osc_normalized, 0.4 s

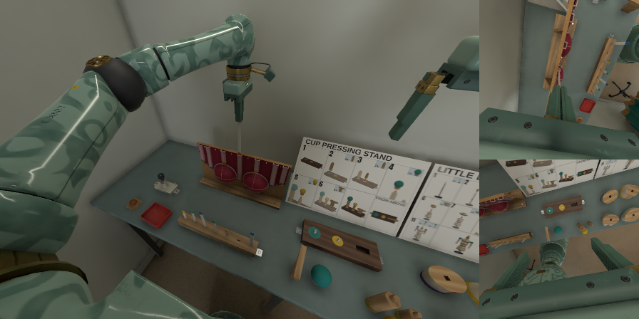R 432 -182 499, 0 0 -100, 0 -100 0, 110. L 582 214 387, 1 0 -100, -100 0 -1, 1. Base. Head 22 42. Camera 132 31 637, 69 28 -67, 37 -93 0

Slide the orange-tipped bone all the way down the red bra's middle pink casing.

[0.000, 0.000, 0.000, 0.000, 0.000, 0.000, -1.00, 0.004, -0.001, -0.172, 0.000, 0.000, 0.000, 1.00, 0.000, 0.000, 0.000, 0.000, 0.000]
